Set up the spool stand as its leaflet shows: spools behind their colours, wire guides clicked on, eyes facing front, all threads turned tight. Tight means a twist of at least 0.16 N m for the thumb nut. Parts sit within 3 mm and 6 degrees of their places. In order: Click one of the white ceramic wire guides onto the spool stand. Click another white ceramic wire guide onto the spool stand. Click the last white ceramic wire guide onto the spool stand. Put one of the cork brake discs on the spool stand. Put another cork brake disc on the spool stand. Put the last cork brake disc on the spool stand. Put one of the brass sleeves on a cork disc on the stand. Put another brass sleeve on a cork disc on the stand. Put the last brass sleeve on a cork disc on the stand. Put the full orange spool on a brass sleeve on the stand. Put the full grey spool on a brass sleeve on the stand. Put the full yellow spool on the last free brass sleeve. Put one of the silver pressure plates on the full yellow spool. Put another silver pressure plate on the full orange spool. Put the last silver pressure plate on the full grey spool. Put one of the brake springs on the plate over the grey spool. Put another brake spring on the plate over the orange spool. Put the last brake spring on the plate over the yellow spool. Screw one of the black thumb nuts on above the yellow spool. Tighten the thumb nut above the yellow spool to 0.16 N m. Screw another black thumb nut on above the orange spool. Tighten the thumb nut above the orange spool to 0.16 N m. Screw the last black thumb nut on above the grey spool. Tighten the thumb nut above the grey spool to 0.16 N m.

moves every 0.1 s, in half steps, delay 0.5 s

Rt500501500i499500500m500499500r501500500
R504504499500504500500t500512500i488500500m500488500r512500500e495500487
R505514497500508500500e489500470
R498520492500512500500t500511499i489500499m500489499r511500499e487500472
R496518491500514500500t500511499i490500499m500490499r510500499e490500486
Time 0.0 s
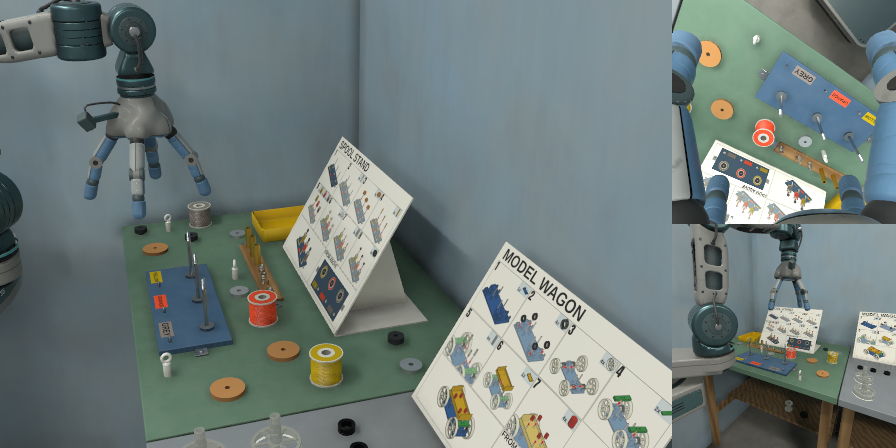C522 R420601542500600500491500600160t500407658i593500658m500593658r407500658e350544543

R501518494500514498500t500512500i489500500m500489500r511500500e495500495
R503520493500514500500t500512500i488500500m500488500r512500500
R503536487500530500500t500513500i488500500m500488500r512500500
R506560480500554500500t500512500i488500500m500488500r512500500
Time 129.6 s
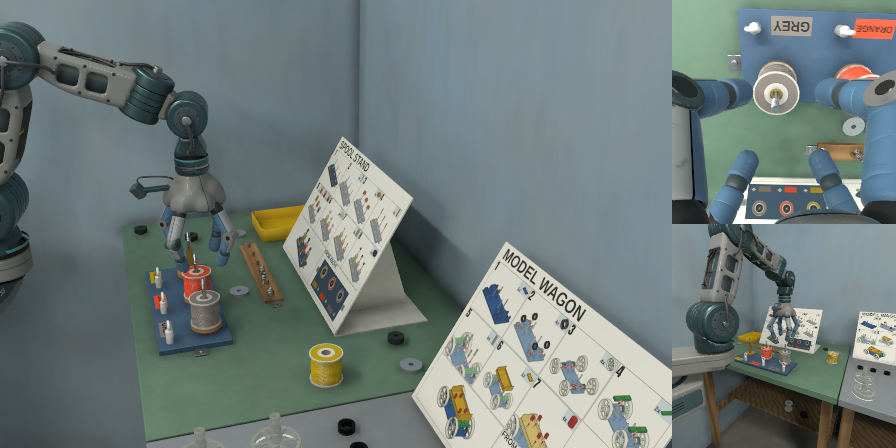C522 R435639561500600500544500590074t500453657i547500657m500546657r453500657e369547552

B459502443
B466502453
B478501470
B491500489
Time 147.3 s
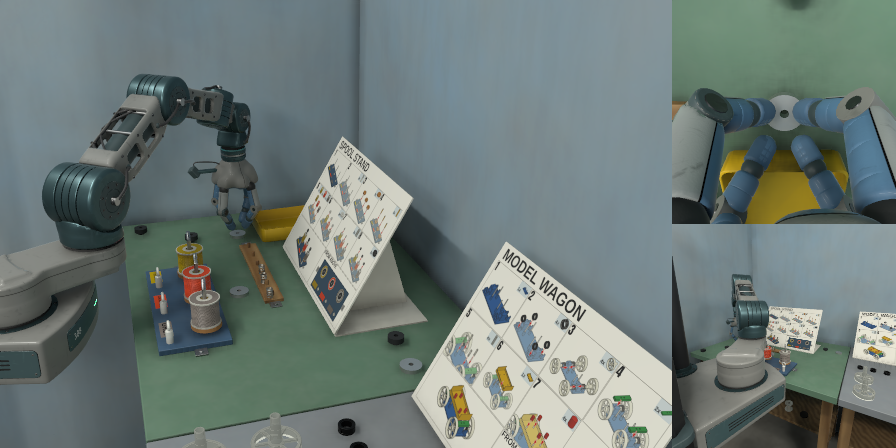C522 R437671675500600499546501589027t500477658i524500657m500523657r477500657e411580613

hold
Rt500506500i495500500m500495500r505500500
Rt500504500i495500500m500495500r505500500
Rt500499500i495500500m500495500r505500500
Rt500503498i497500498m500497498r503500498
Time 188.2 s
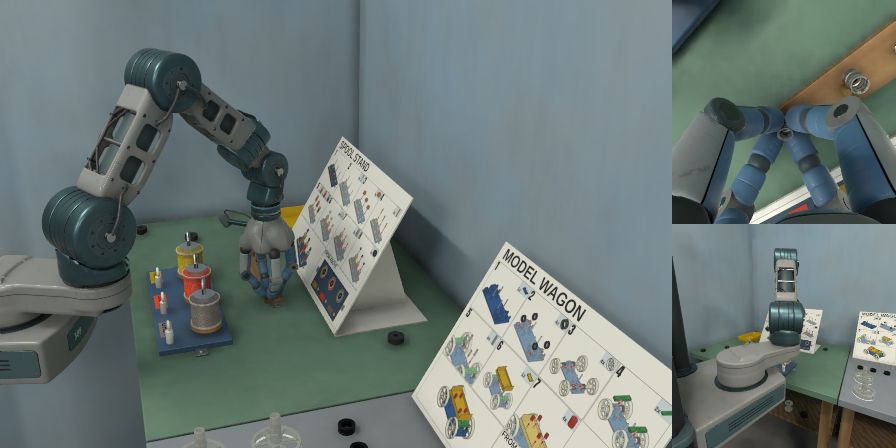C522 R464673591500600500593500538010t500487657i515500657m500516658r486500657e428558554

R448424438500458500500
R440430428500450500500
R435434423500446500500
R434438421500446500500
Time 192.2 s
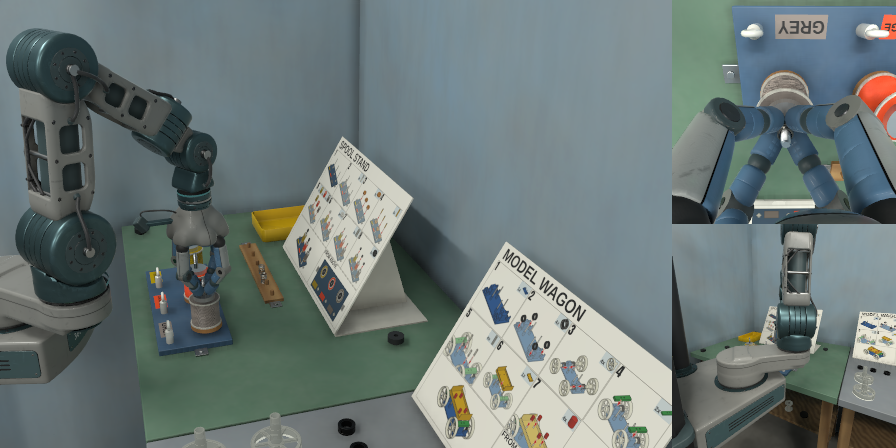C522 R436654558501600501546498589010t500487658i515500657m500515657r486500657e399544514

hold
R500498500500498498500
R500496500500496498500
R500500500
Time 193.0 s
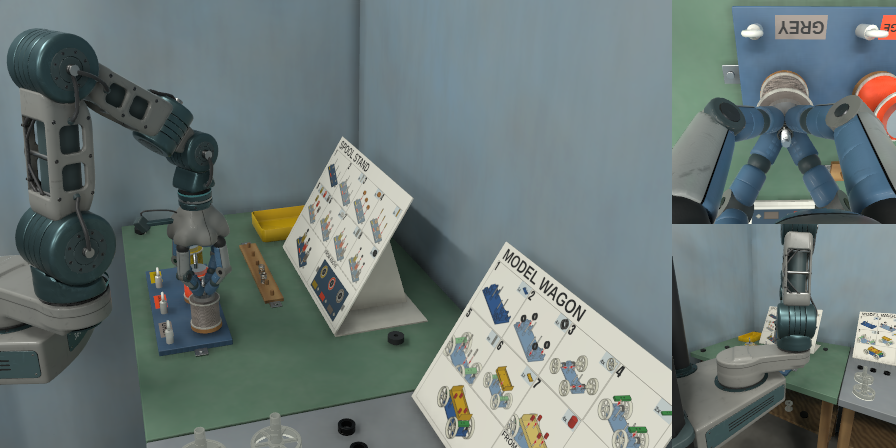C522 R436654558501600502546498589010t500487658i515500657m500515657r486500657e399544514

R500498500500502500500
R500496500500504502500
R500500500
R501504498
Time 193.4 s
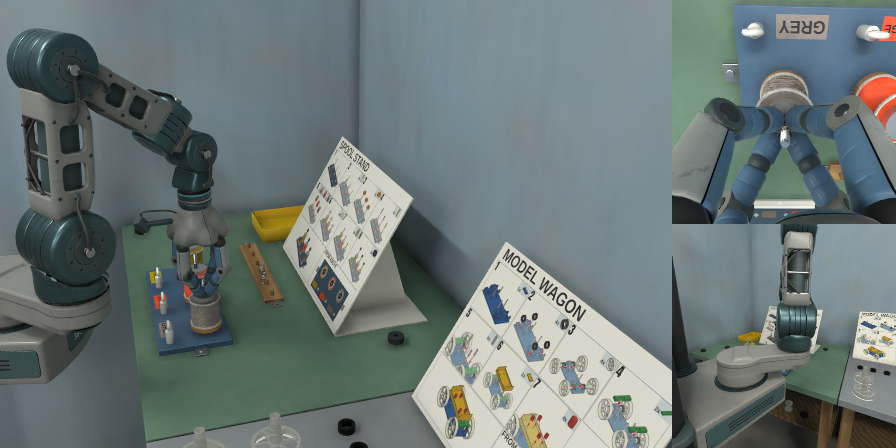C522 R436654558501600501545498589010t500487658i515500657m500515657r486500657e399544514

hold
hold
hold
R500498500500498500500
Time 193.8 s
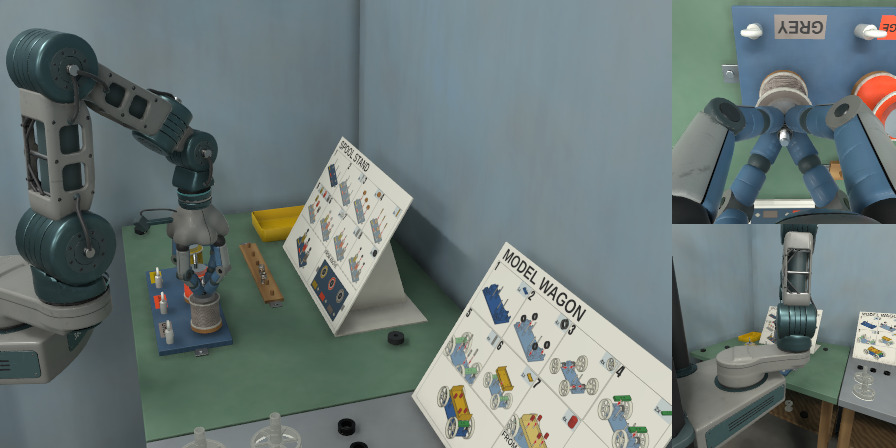C522 R436653558500600502546498589010t500487658i515500657m500515657r486500657e399544514

R498496500500496498500
R500500500
R500504500
hold
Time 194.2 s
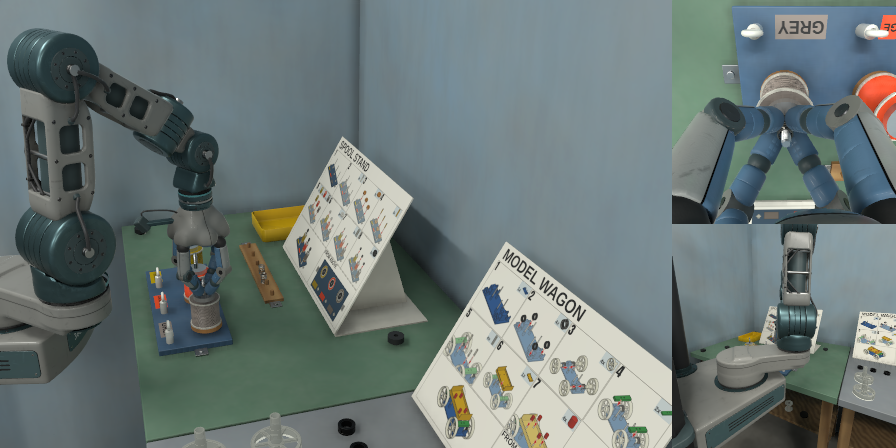C522 R436654558500600502546498589010t500487658i515500657m500515657r486500657e399544514

hold
R500498500500502500500
R500496500502504500500
R500500502
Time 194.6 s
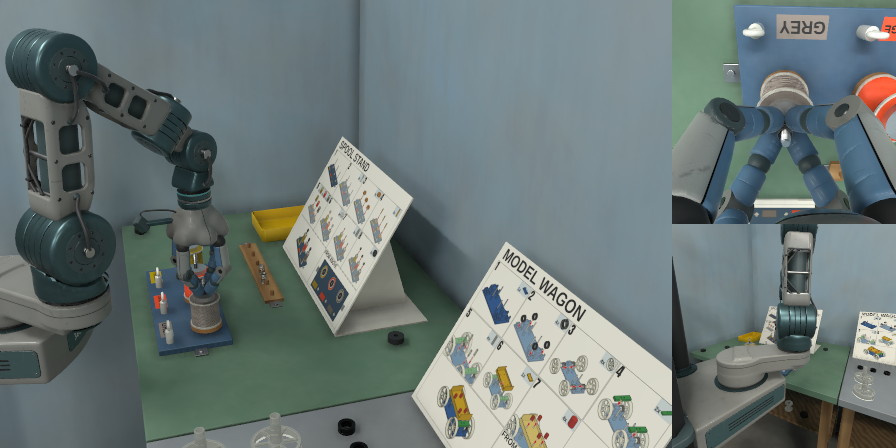C522 R436654558501600501545498589010t500487658i515500657m500515657r486500657e398544514

R500504500
hold
hold
R500498500499498502500
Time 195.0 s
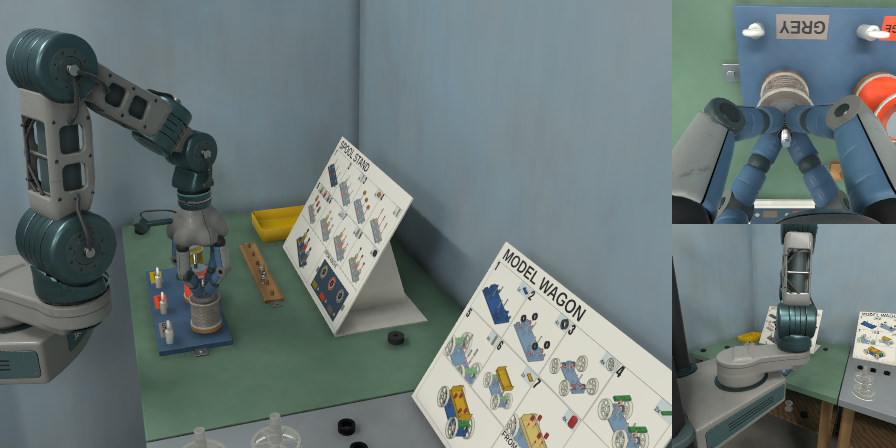C522 R436653558501600502545498589010t500487658i515500657m500515657r486500657e399544514

R500496500499496502500
R500500500
R500504500
hold
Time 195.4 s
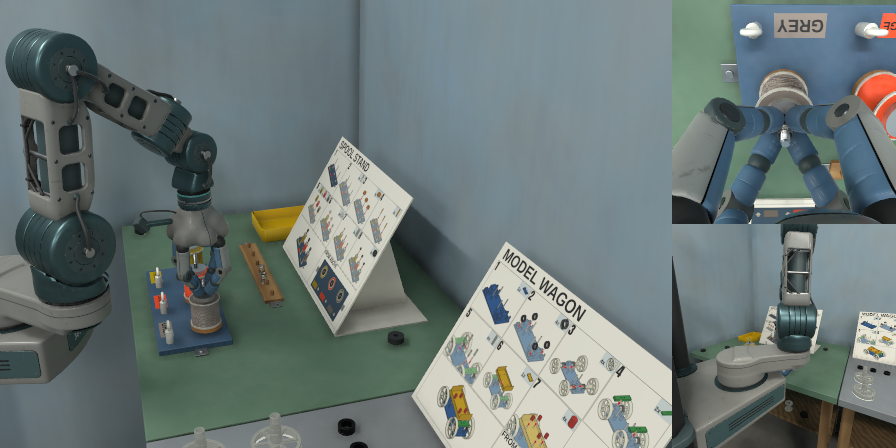C522 R436654558501600502546497589010t500487658i515500657m500515657r486500657e398544514

hold
hold
Rt500502499i497500499m500496498r503500499
Rt500500499i499500500m500499500r501500500
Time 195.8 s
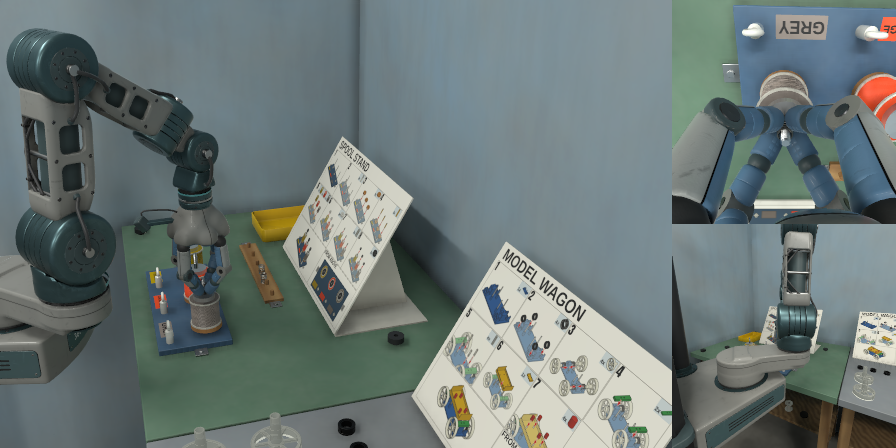C522 R436654558500600502545498589010t500487658i515500657m500515657r486500657e399544514

Rt500498500i502500500m500502500r498500500
Rt500496500i504500500m500504500r496500500
Rt500488500i511500499m500511499r489500499
Rt500487500i512500500m500511500r488500500
Rt500491500i508500500m500507500r492500500
Rt500497500
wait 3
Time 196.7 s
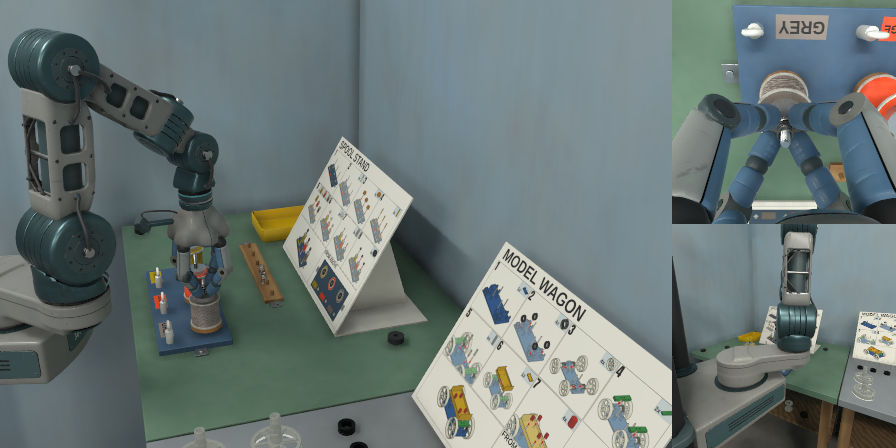C522 R436654558500600502545498589020t500481657i520500657m500520657r481500658e399544514

hold
R500498500
R500494500
R500488500
R500484500
R500486500
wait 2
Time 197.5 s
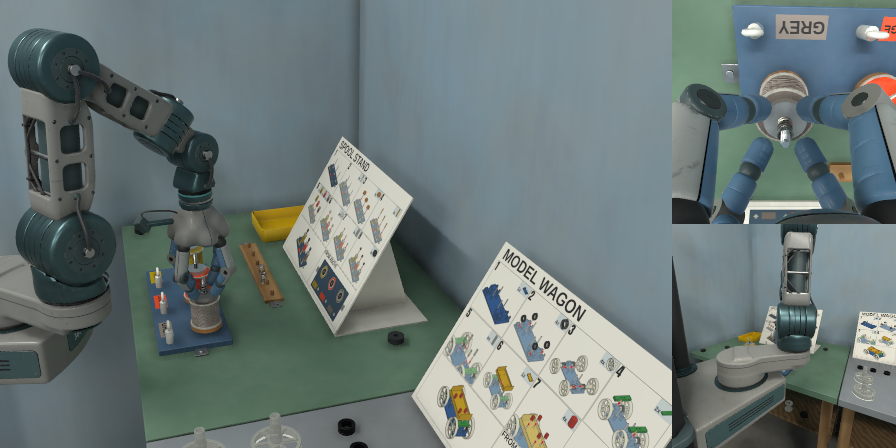C522 R436654558500600502545498589036t500472657i528500657m500527657r473500658e399544514

hold
R500470500t500502499i498500499m500498499r503500499
R501444504t500504499i494500498m500494498r507500498
R513444528t500501500i499500500m500498500r502500500
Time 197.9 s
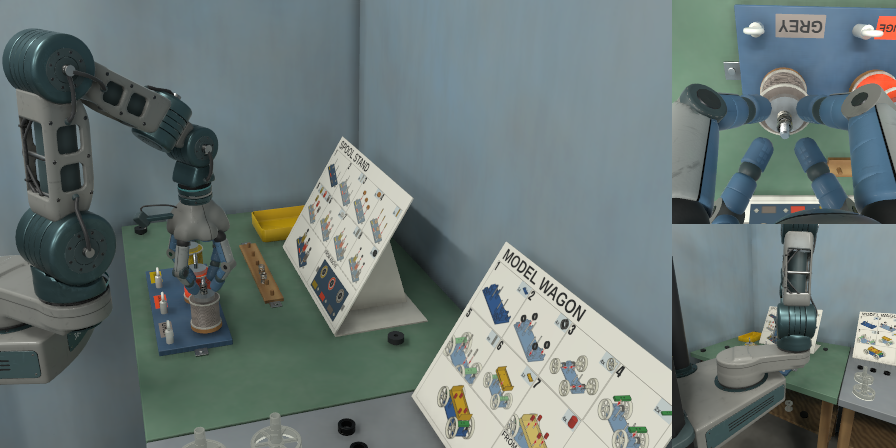C522 R436651558500600502545498589036t500472657i528500657m500527657r473500658e398544513

R526466558498500500500t500503499i496500499m500495499r505500498
R542500591t500498501i503500501m500503501r498500501
R551528609498502500500t500500501i501500501m500502501r497500501
R552544617t500499501
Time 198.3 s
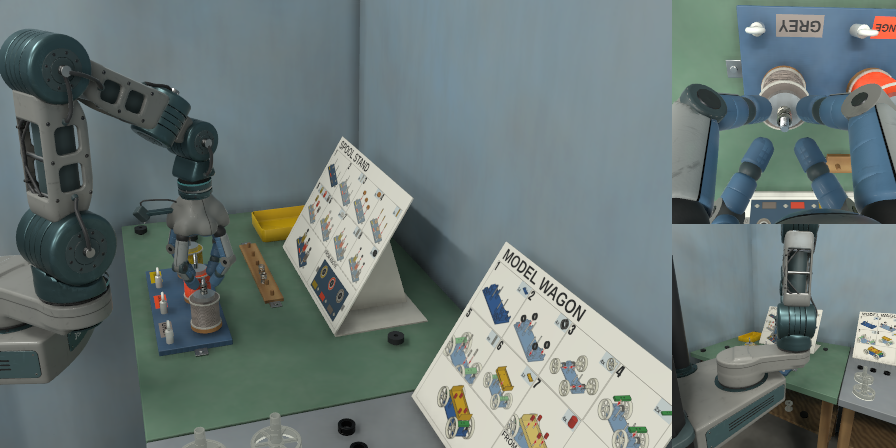C522 R436647558500600502545498589034t500473657i527500657m500526657r474500657e397544512

R553548619
R555544619500502498500e563540610
R552538615
R540540589
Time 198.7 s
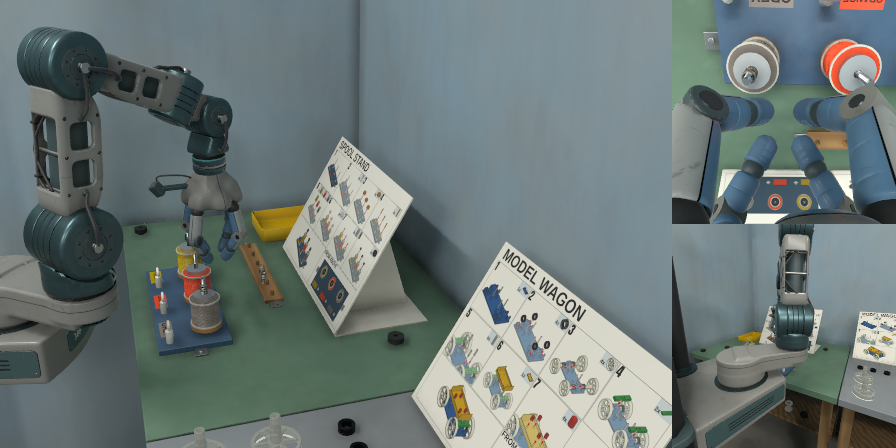C522 R443642572500600501545499589030t500475657i525500656m500524656r477500657e401544518

R526540560
R513526528
hold
hold
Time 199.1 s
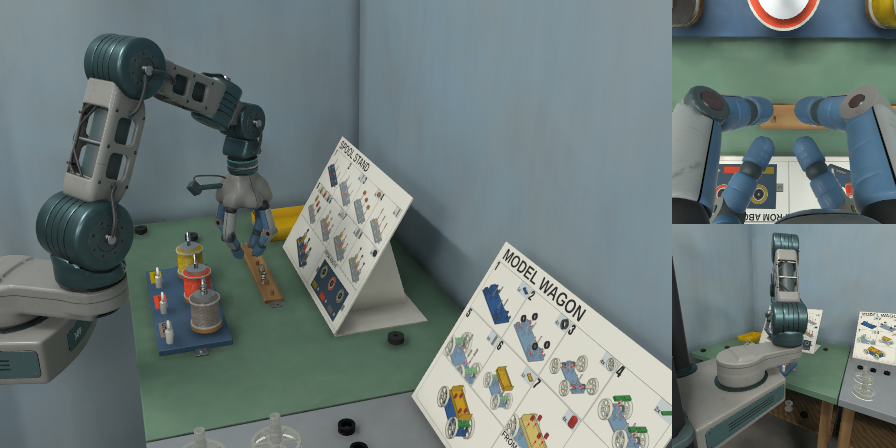C522 R454652597499600499546501589032t500474658i526500657m500525657r475500657e416550543

hold
R501518498
R501538498
R501554498
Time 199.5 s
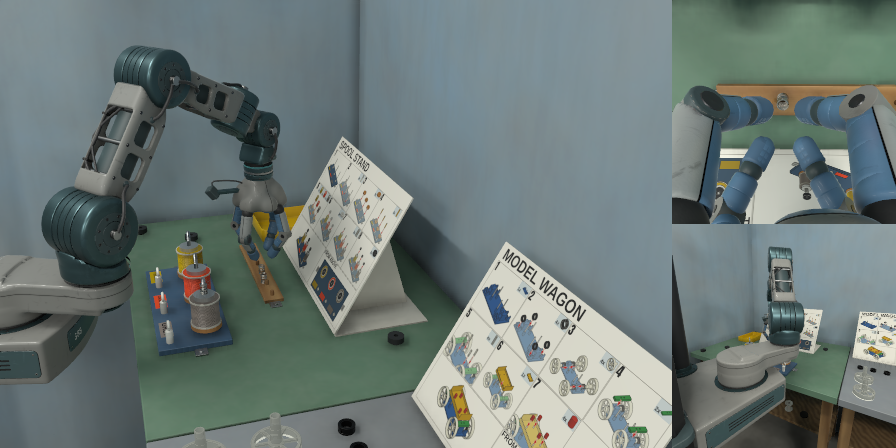C522 R459658608500600499546501589032t500474658i526500657m500525657r475500657e423557557

R502558500
R502550500
R500536500
R500518498
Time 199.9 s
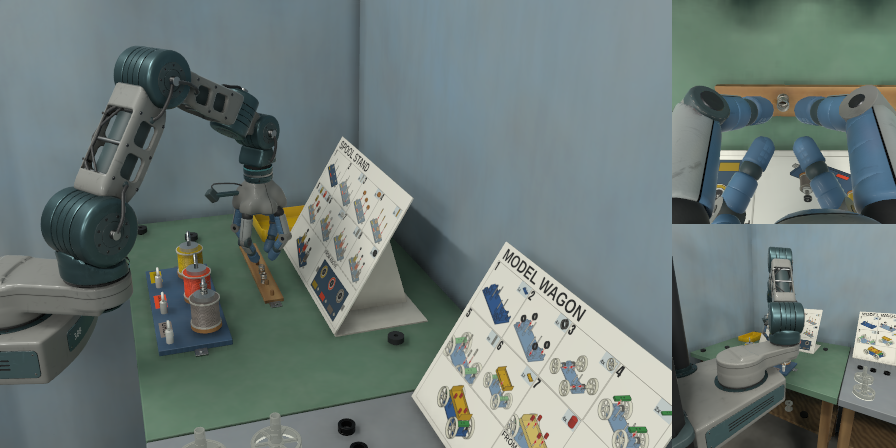C522 R459661608500600500546500589032t500474658i526500657m500525657r475500657e423557557

R500506498
hold
hold
Rt500512500i489500500m500488500r512500500
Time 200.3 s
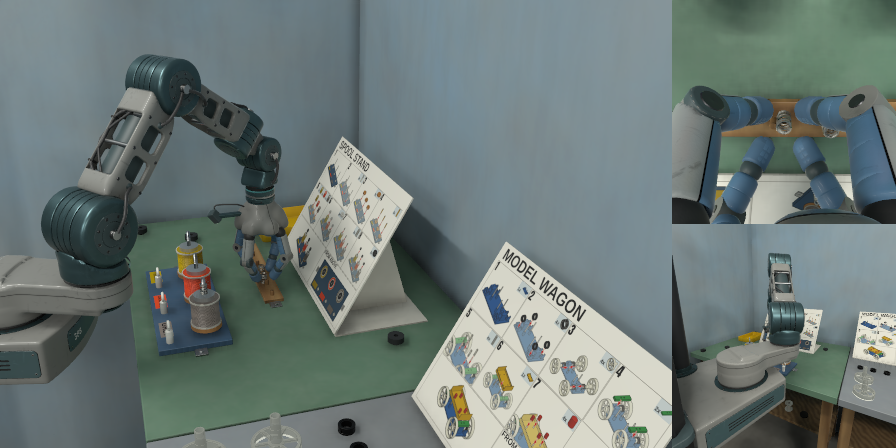C522 R459672608500600500546500589032t500474658i526500657m500525657r475500657e426562561

hold
Rt500511500i488500500m500489500r512500500
Rt500499498i500500498m500500498r502500497
Rt500500497i497500496m500497496r506500495
Rt500501497i496500495m500495495r508500494
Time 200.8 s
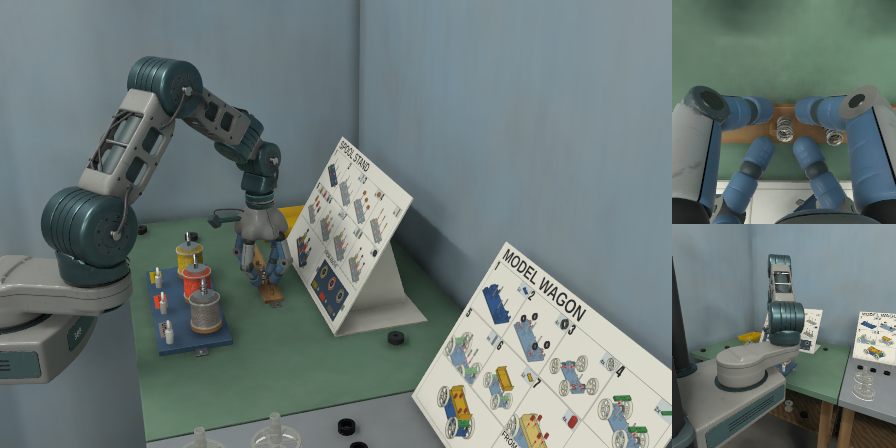C522 R459673607500600500546500589032t500474658i526500657m500525657r475500657e426562562

R498484500t500506498i491500496m500491496r512500495
R496454499i493500498
R478426487t500506498i492500497m500492497r508500497
R450412464i493500497r506500497
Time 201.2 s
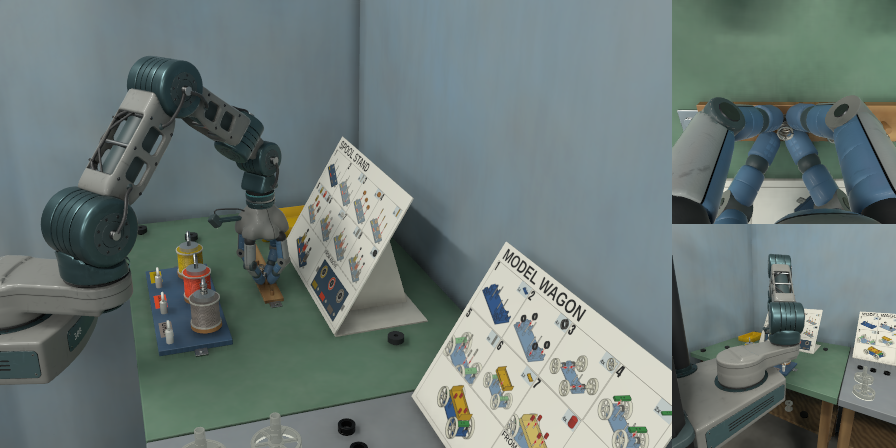C522 R459673607500600500546500589012t500485658i516500658m500516658r481500659e426562562

R426408448502500500500t500506497i491500496m500491496r508500496
R414412442t500507497i490500495m500490495r509500496
R409424437m500489495
R407436436i490500495
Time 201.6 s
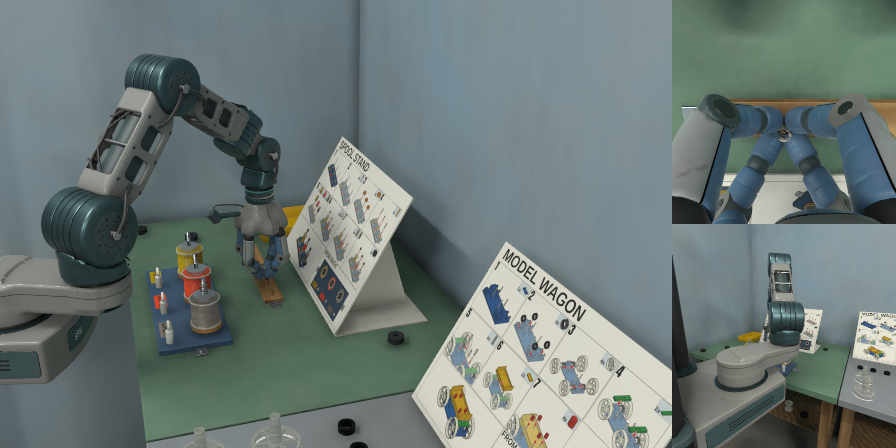C522 R459669607500600500546500589010t500485656i515500655m500514655r486500656e425560560

R421462445500500502500t500507496r510500495
R446496461m501489494
R470516478
R488512493t500506497i492500496m501491495r508500496
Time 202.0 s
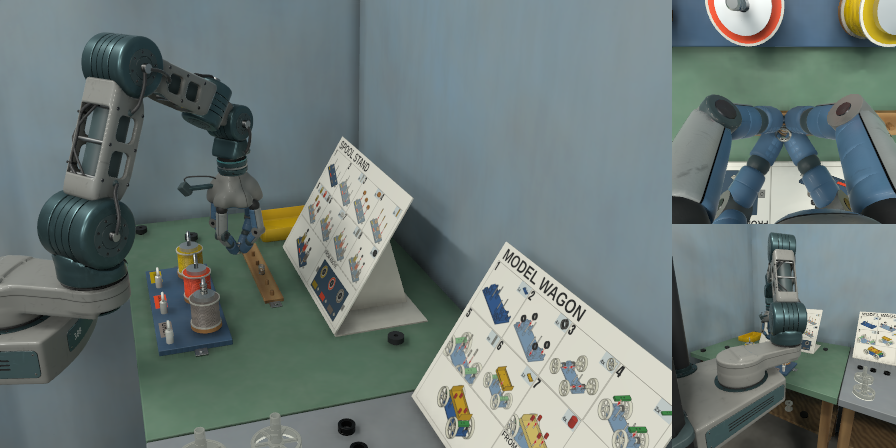C522 R445650598501600502546498589009t500486656i514500656m500514656r485500656e412549543

Rt500505498i494500497m501493496r505500497
Rm501493496
Rm501493496
R500502500t500504498i495500498m501495497r504500498
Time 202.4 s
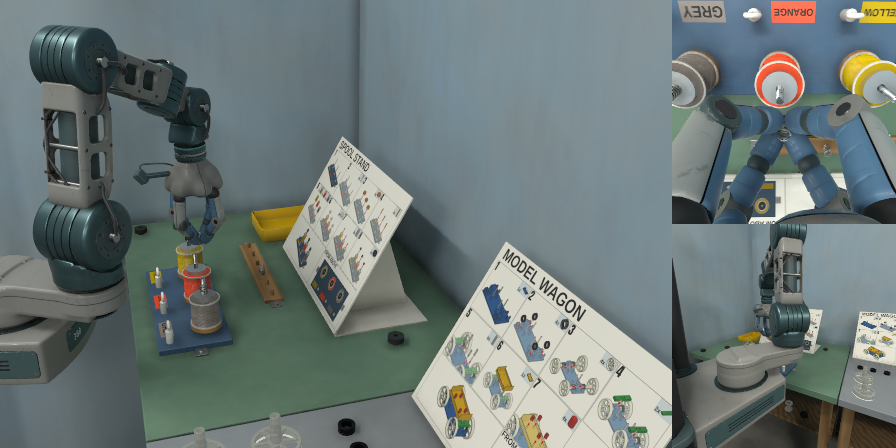C522 R429642587502600503546497589009t500486656i514500656m500514656r485500656e402545527

R500508500t500503499i496500499m501496498r503500499
R500512500i497500499m501496499r502500500
R500512500m501496499r501500500
R500510500t500503499m501496499
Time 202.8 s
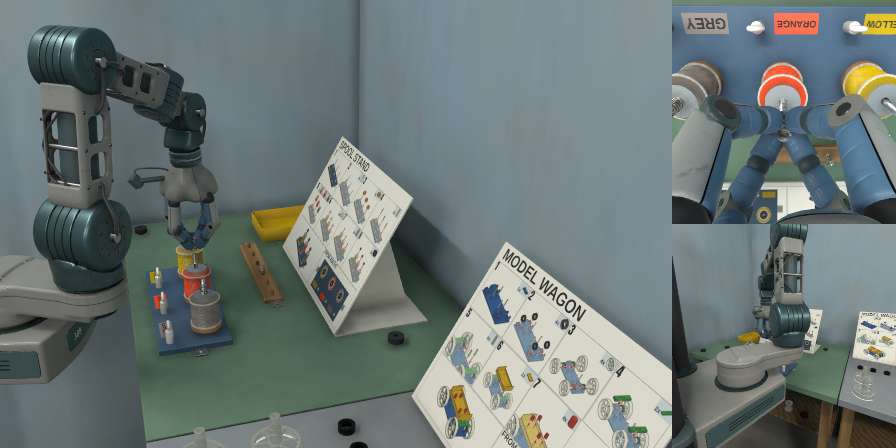C522 R428643586501600502546498589009t500486656i514500656m500514656r485500656e402545526

R500510500m501496498
R500512500t500502499i497500499m501496498
R500512500m501497498
R498512500m501497498r501500500
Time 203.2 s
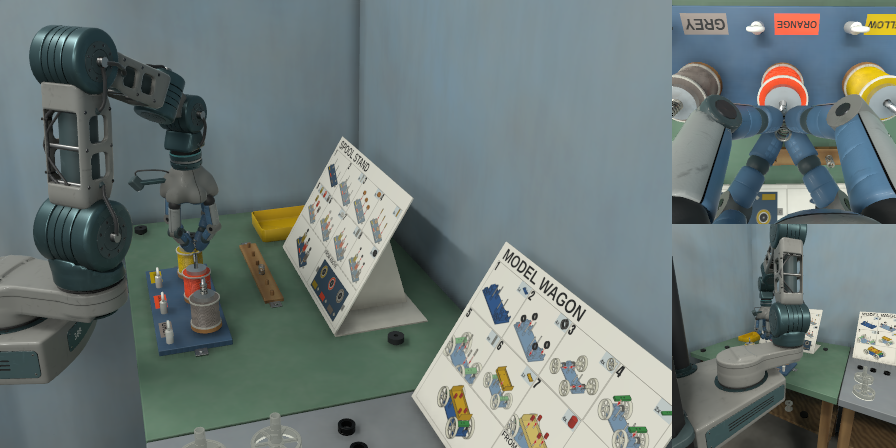C522 R428645586500600502546498589010t500485657i515500656m500515656r484500657e402545527

R498512500m501497498
R500512500m501497499
R500510500m501497498
R500510500m501497498
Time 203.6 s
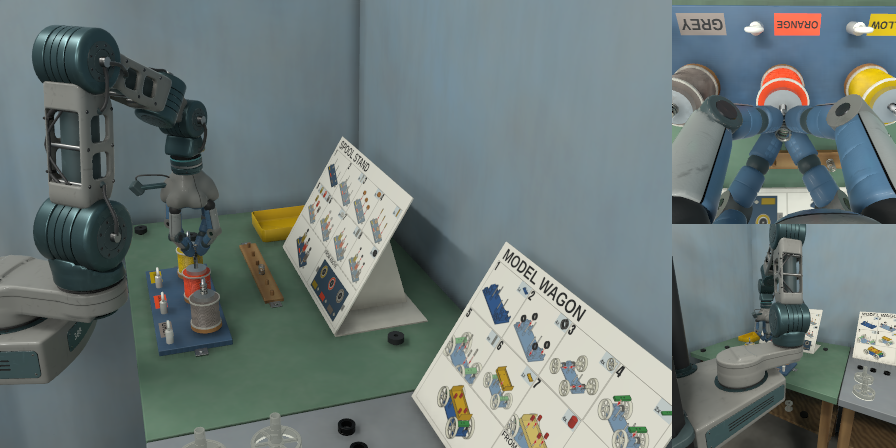C522 R428647586501600502546498589010t500486657i515500656m500515657r484500657e403545528

R500512500m501496498
R500512500m501497499
R500512498m501497499
R500510498m501497499
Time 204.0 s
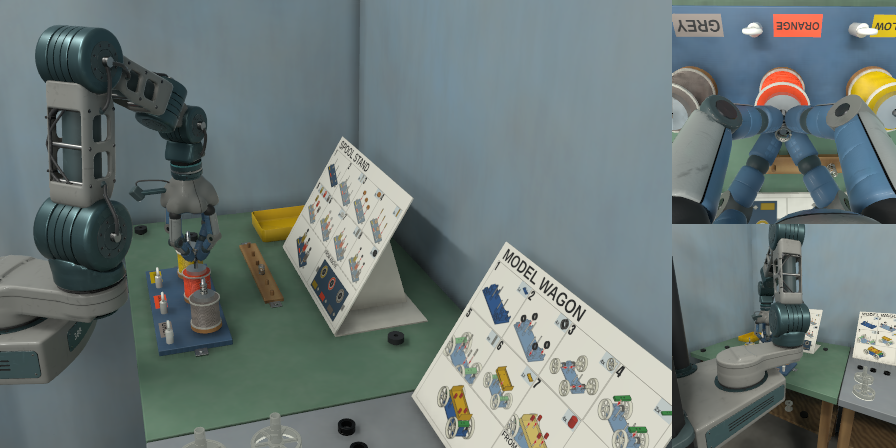C522 R428650586501600502546498589010t500485657i515500657m500515656r484500657e403545530

R500508500m501497498
Rm501497498
Rm501497499
Rm501497499
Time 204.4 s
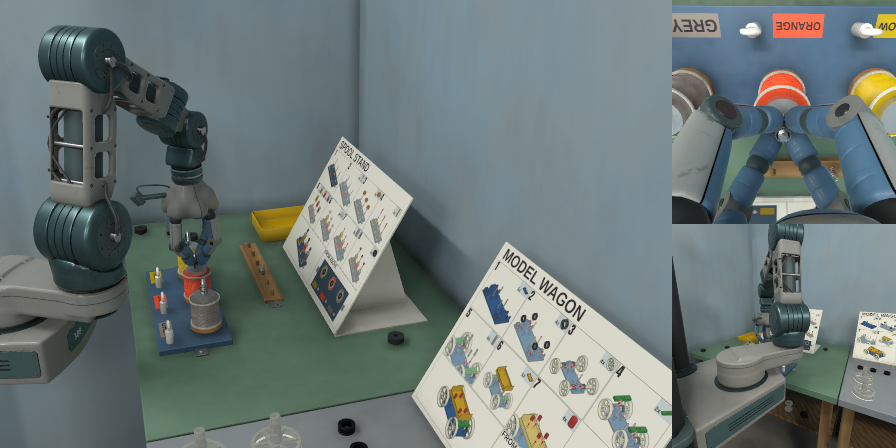C522 R428652586501600502546498589010t500486657i514500656m500515656r484500658e404545531

Rm501496499
Rm501496498
R500496500m501496498
R500498500m501497498
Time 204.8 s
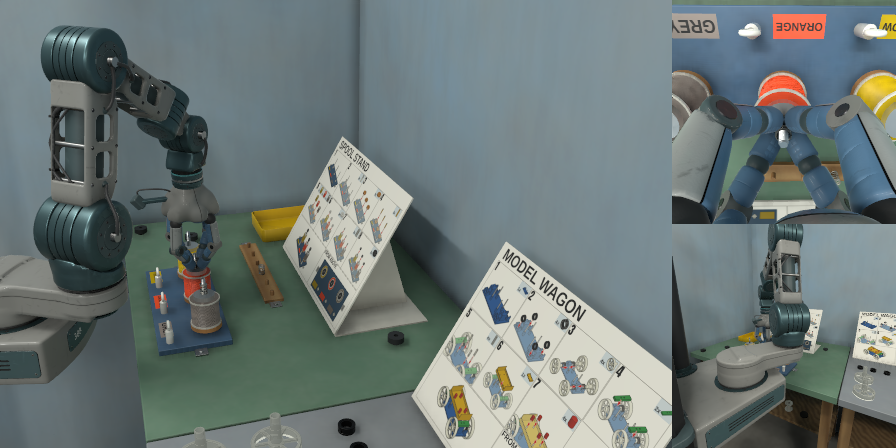C522 R428654586501600502546498589010t500486656i514500656m500515656r484500658e404545532

R500502500m501497499
R500504500m501497499
Rm501497499
Ri497501498m501496498
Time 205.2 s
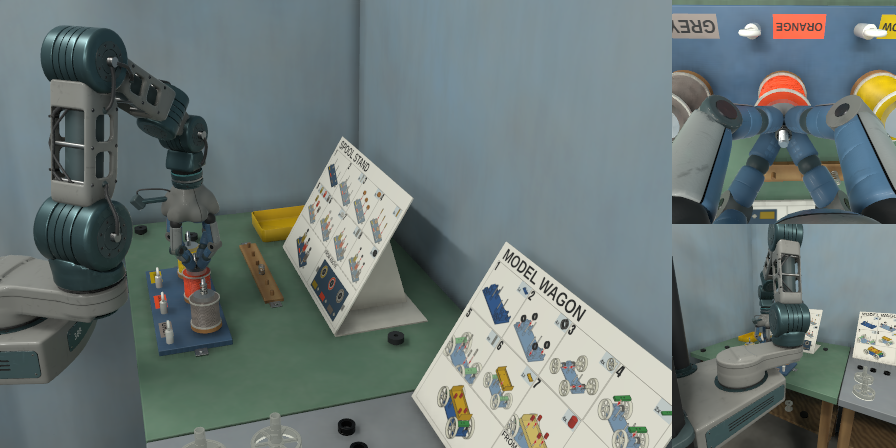C522 R428654586501600502546498589010t500486656i514500656m500515656r484500658e404545532

Ri497501498m501496498r502501499
Ri498501498m501496498r502501499
Rm501497498r502501499
R500496498500498500500i498501499m501497499r501501499
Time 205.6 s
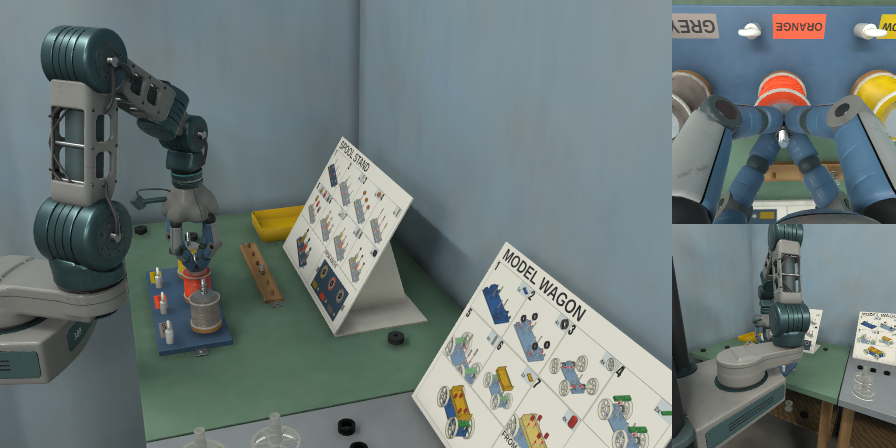C522 R428654586501600502546498589010t500486656i514500656m500515656r484500658e404545532

R500498498500496498500i497501499m501497499r501501499
R500502500i497501499m501497499r501501499
Ri497501499m501496498r502501499
Ri498501499m501496498r502501499
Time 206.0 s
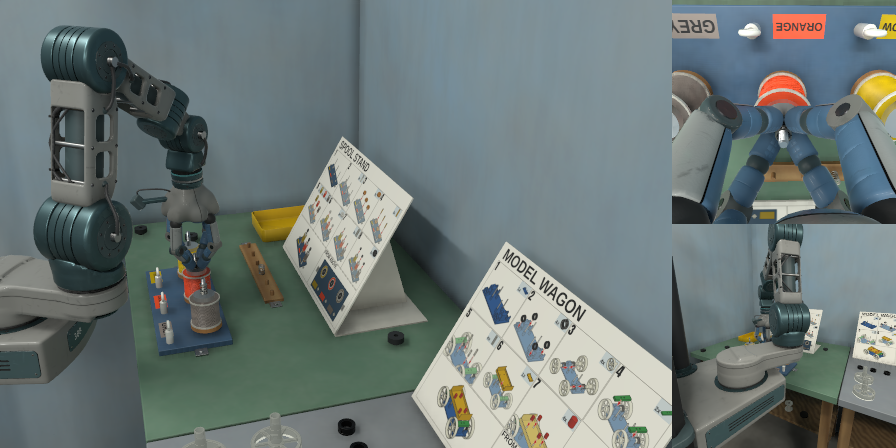C522 R428654586501600502546498589010t500486657i514500656m500515656r484500657e404545532

Ri498501498m501496498
Ri497501499m502496499r502501500
Ri497501499m502496498
R500500500500502502500i498501499m502496498r501501499
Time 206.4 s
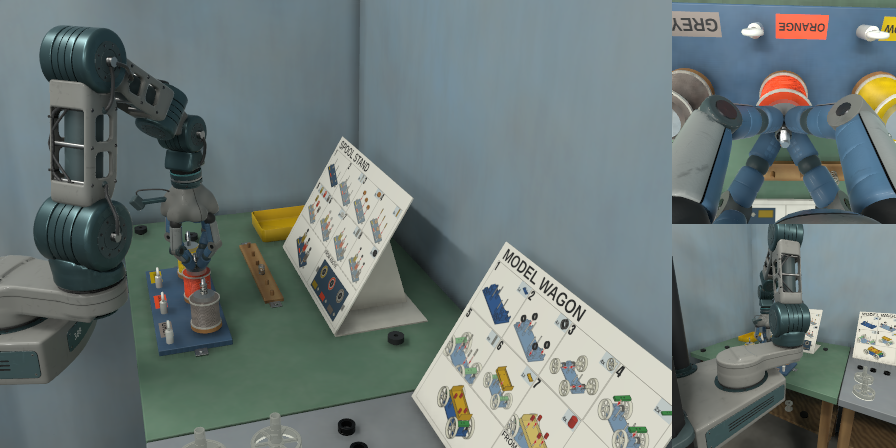C522 R428654586501600502544498590010t500486657i514500656m500515656r484500657e404545532

R500498500500504502500i498501499m502496498r501501499
Ri498501499m502496498r501501499
R500502500i498501499m502497498r502501499
R500504500i498501499m502496498r502501499
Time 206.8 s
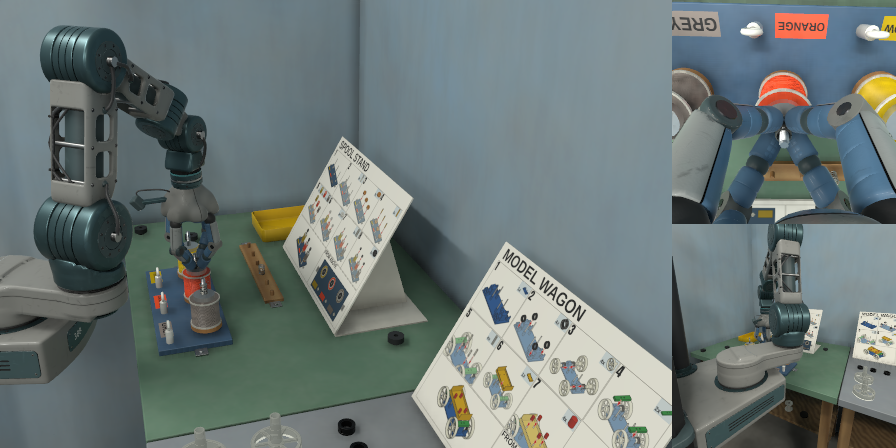C522 R428654586501600502545498590010t500486657i515500656m500515656r484500657e404545532

Ri498501499m502496498
Ri498501499m502496499r501501500
Ri498501499m502496499r501501500
Ri498501499m502496499r501501500
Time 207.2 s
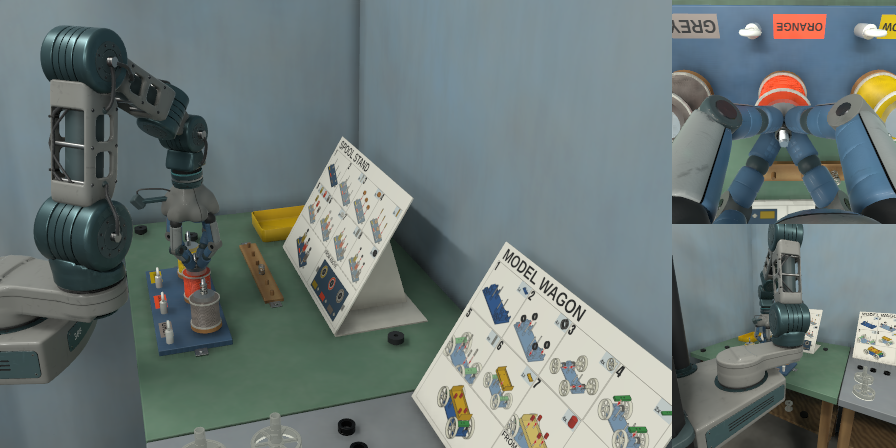C522 R428654586501600502546498589010t500486657i515500656m500515656r484500657e404545532

Rt500501500i499501500m501498499
Rt500499500i501500500m500500499r500500499
Rt500498500i503500500m500503500r498500500
Rt500496500i505500500m500505500r495500500
Rt500489500i510500500m500511500r490500500
Ri509500501
R500500500i507500501m500507500r494500500
Rt500497501m500503501
hold
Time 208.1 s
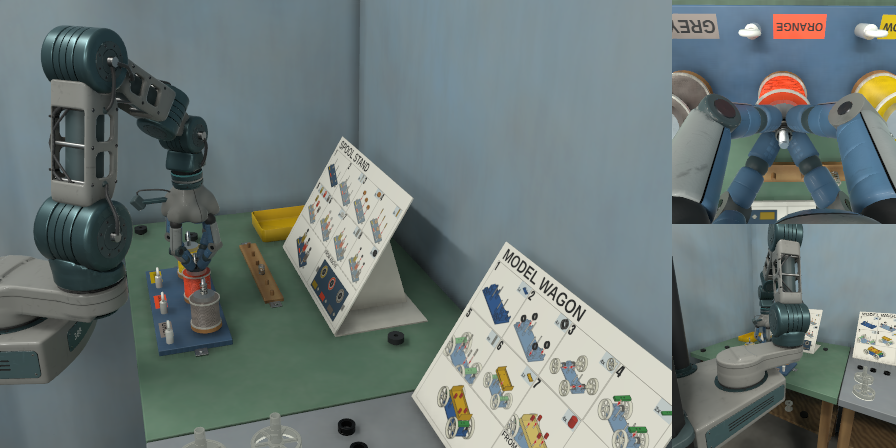C522 R428654586501600502546498589014t500484657i516500656m500517657r483500657e404545532

hold
R500498500
R500494500
R500488500
R500484500
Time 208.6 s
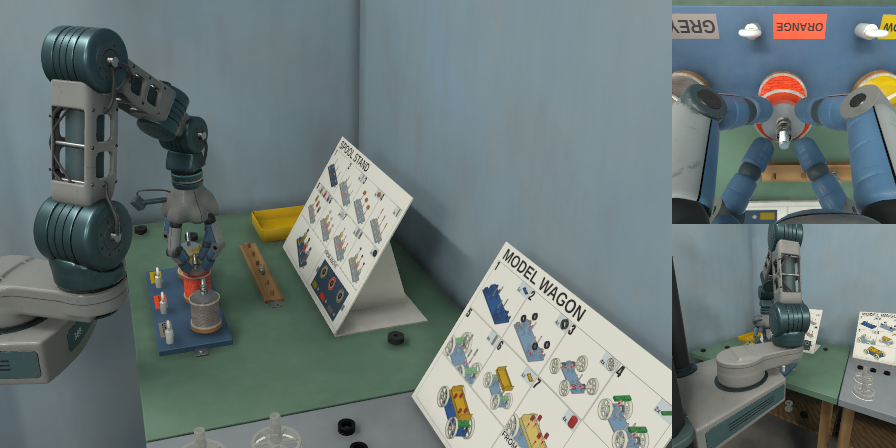C522 R428654586501600502546498589036t500473658i527500657m500527657r473500657e404545532

R500486500
hold
hold
R500496500t500502500m500499500
R500474500t500503499i497500499m500496499r503500499
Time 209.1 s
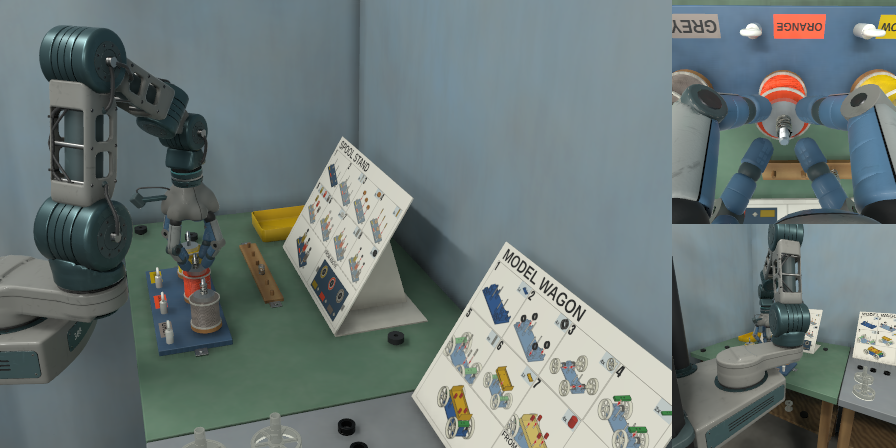C522 R428653586501600502546498589036t500472658i527500657m500527657r473500657e404545531

R502450501t500505498i494500498m500493498r506500498
R511444512t500502499i498500499m500498499r502500499
R525458529t500503499i497500499m500496498r504500499
R548488554t500498501i502500502m500503501r498500502
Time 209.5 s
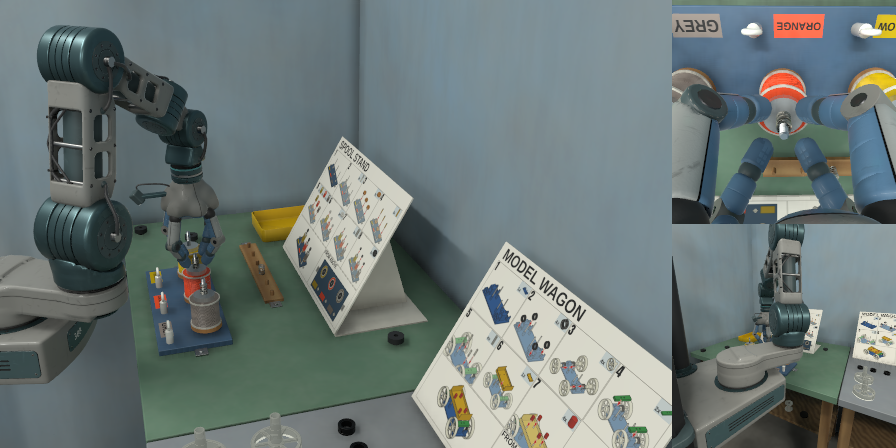C522 R428651586501600502546498589036t500473658i527500657m500527657r473500657e403545530

R567518573498500500500
R575538581498500500500
R575548581e558540599
R575550581500502498500e557546593
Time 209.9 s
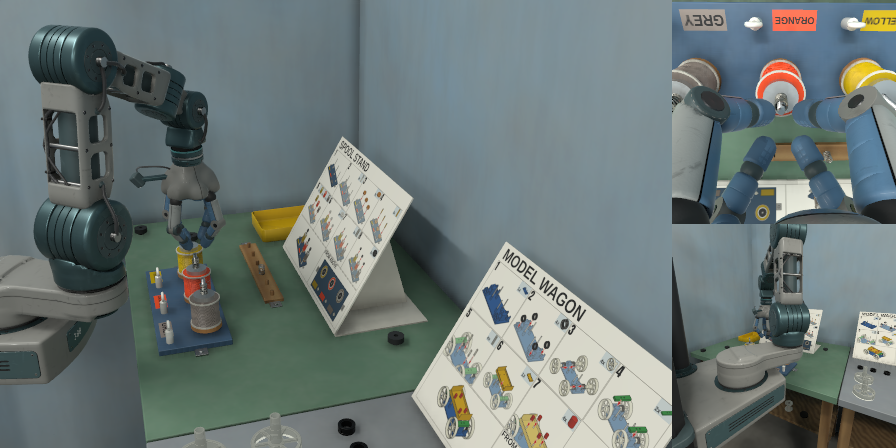C522 R429642588501600502546498589027t500477656i523500656m500523656r477500656e402545527

R571548576500500498500
R553546557
R531544536
R514526515
